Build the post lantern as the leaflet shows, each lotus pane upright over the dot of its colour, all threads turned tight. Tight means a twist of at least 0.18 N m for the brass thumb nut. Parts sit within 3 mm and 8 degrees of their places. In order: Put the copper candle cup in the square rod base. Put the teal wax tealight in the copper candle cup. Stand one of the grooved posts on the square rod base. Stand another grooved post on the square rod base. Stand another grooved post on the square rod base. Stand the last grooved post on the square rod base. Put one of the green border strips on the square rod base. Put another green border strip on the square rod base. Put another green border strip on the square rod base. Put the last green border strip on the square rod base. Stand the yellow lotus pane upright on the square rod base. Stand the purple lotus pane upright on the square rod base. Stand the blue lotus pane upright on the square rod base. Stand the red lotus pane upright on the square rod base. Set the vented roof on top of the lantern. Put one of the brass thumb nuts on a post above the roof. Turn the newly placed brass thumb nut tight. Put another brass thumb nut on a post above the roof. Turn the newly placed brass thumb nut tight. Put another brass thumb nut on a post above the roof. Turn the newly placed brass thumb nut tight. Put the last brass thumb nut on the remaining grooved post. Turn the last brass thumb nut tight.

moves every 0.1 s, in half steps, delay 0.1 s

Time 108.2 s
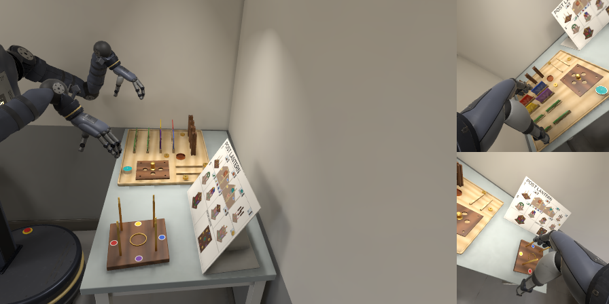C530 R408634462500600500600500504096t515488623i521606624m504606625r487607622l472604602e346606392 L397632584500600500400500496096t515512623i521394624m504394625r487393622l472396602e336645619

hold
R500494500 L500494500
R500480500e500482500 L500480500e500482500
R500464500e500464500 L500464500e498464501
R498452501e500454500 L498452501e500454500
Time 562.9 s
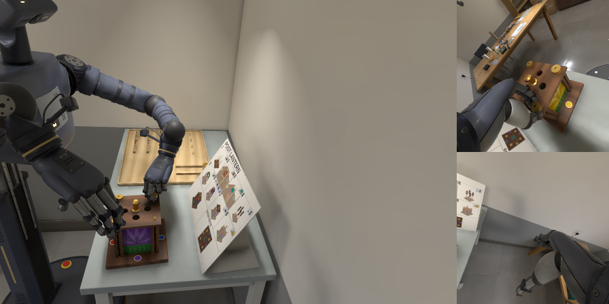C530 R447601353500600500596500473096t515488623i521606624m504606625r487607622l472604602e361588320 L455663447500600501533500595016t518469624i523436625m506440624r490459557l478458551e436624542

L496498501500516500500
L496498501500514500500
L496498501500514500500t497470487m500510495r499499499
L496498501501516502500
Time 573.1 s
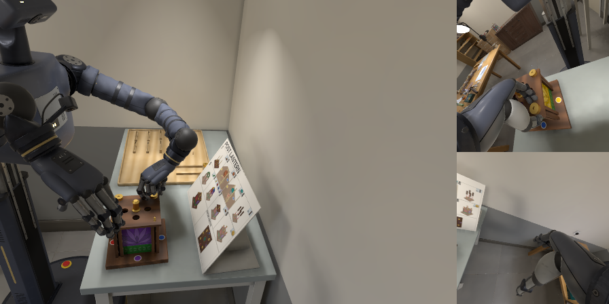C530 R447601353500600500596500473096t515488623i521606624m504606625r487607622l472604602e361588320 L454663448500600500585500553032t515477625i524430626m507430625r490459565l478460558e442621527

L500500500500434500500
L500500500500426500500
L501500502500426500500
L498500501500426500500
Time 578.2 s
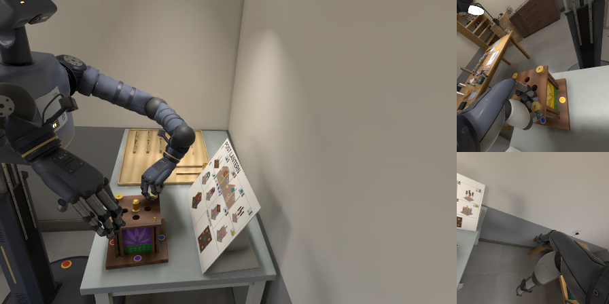C530 R447601353500600500596500473096t515488623i521606624m504606625r487607622l472604602e362588320 L455663447500600500572500570014t519469624i525438625m505442625r490457556l478458550e440623531

L499500502500500500500t491473488
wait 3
Lt493476491i496515495m501509496
Lt496490497i498507498m501504498
Lt500501500i500499500m500499500
Lt500502500i501499500m500498500
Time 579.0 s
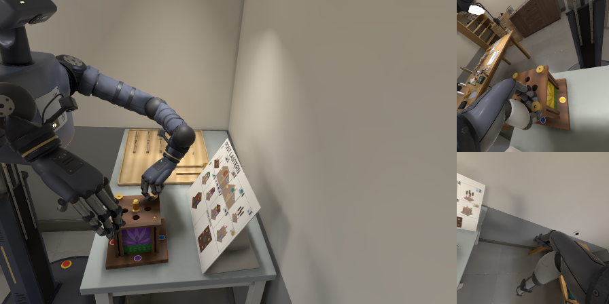C530 R447601353500600500596500473096t515488623i521606624m504606625r487607622l472604602e362588320 L455663447500600500571500570015t518469624i525437626m505441625r490457556l478458550e440623531

Lt499503500i500498500m500497500
Lt499503500i500497500m500496500
Lt498507500i499493499m500490500r500501502l500502503
Lt498505500i499495499m501490499r500502506l500501503
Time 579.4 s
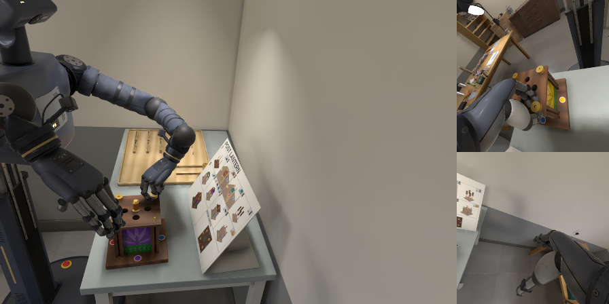C530 R447601353500600500596500473096t515488623i521606624m504606625r487607622l472604602e362588320 L455663447500600500572500570022t518472624i525434626m505437625r490457556l478458550e440623531

Lt497503500m501493500r500501505l501502506
Li499500500m501498500r500501503l501501503
Lr500500502l501502503
Lm501501500r500500502l501501503
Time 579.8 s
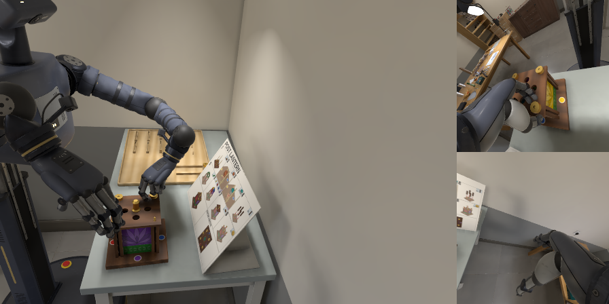C530 R447601353500600500596500473096t515488623i521606624m504606625r487607622l472604602e362588320 L455663448500600500572500570033t516477624i524429625m506428625r490459561l478460556e440623531

Lr500500502l500500503
Lr500500502l500500502
Lr500500502
L500498500t500501500i500499500
L498482501m500499500
L499464502502502499500r500501501
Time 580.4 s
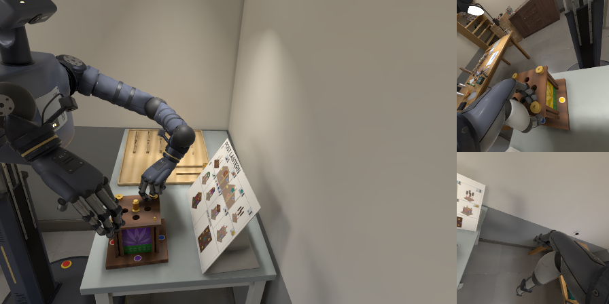C530 R447601353500600500596500473096t515488623i521606624m504606625r487607622l472604602e362588320 L455663447500600500572500570033t515477624i524430625m507429625r490459565l478461559e440623531

L501460512502498499500
L507468525500494500500
L518482555500488500500
L530496583500482500500
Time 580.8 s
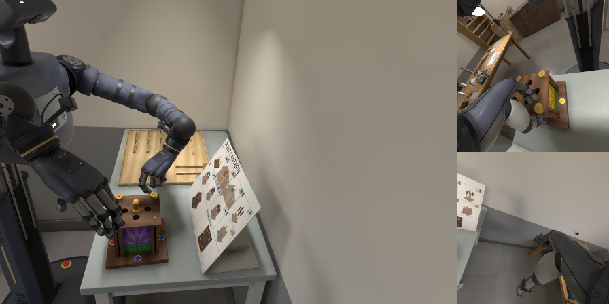C530 R447601353500600500596500473096t515488623i521606624m504606625r487607622l472604602e362588320 L455656450501600501571499571034t515478624i524429625m507428625r490460566l478461559e441619534

L534506599500476500500
L535510603500474500500e466496583
L534514601500474500500e462494578
L534516599500474500500e460496570
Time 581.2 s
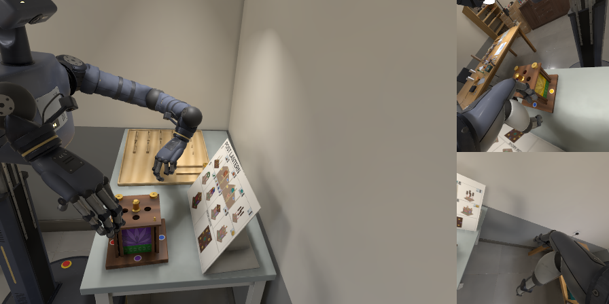C530 R447601353500600500596500473096t515488623i521606624m504606625r487607622l472604602e362588320 L462656470501600500558499582034t515478624i524429625m507428625r490460566l478461559e435619551

L534518599501472502500e457498565
L536518600500470500500t500499500i500501500m500501500e456496561
L535520603500470500500t500496500e456496555
L534520601500470500500t500500501i500500501e459494548
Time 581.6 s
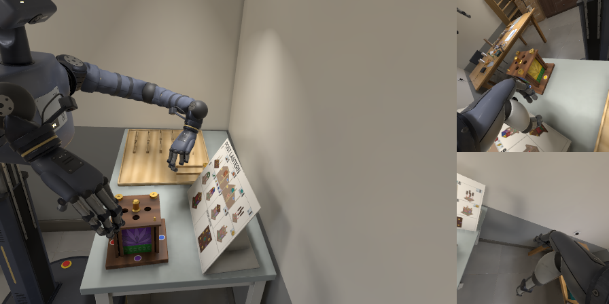C530 R447601353500600500596500473096t515488623i521606624m504606625r487607622l472604602e361588320 L470660492500600500539500592034t515478624i524429625m507428625r490460566l478461559e425618565

L534520601500470500500t500501500i500499500e463494541
L536518600502470499500e466492536
L536520598502470499500e469492531
L534522599500472500500e472492526
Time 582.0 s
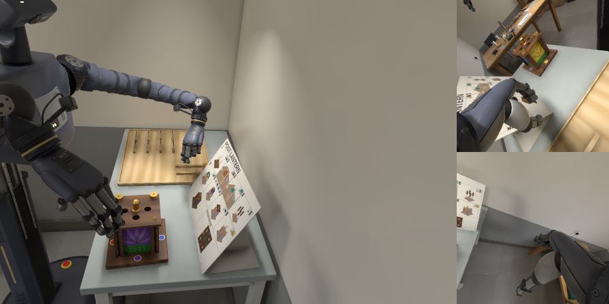C530 R447601353500600500596500473096t515488623i521606624m504606625r487607622l472604602e361588320 L477664514500600500517500598034t515477624i524429625m507429625r490460566l478461559e417617574

L534526599500472500500
L534528599501472498500
L533534595501472498500
L532540593500472500500
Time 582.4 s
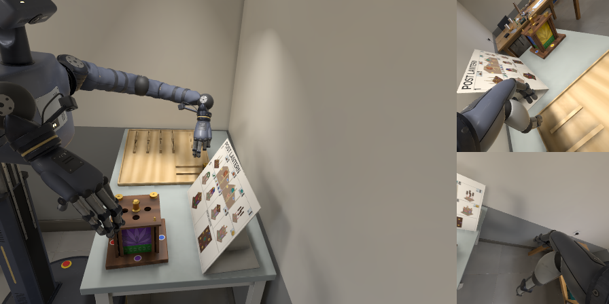C530 R447601353500600500596500473096t515488623i521606624m504606625r487607622l472604602e362588320 L484669533500600500499500600034t515478624i524429625m507429625r490460566l478461559e412616579

L530552585500474500500
L528564577502476499500
L521568559502478499500
L514568538502482499500
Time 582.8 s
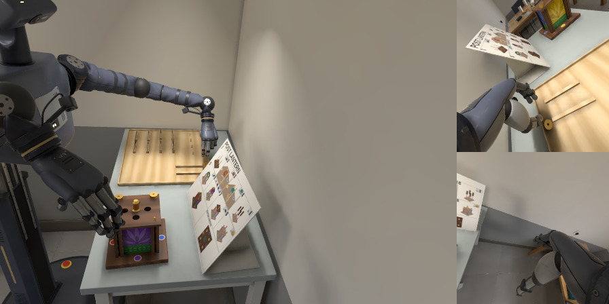C530 R447601353500600500596500473096t515488623i521606624m504606625r487607622l472604602e362588320 L491681554500600500476500597034t515478624i524429625m507429625r490460566l478461559e412619577

L507556519501488498500
L502538508501492498500
L500520500
hold
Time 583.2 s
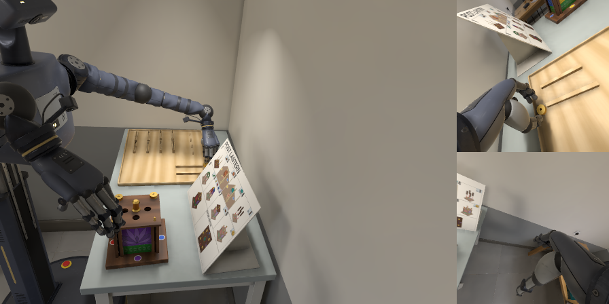C530 R447601353500600500596500473096t515488623i521606624m504606625r487607622l472604602e362588320 L493692560500600500467500594034t515478624i524429625m507429625r490460566l478461559e414624574

L500500500500500500500
hold
hold
L500502500500508500500
